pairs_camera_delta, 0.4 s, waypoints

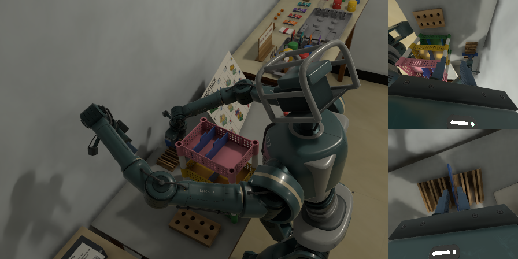R -92 60 1703, -11 60 79, 58 -61 54, 20. L -220 60 1221, 38 47 80, -64 -49 59, 34. Base. Camera 1291, -10 -71 -70

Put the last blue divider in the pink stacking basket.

R: position x=+3 y=+17 z=+17 rotation rx=+0.1 ry=-0.1 rz=+0.0 | L: position x=+0 y=+0 z=+0
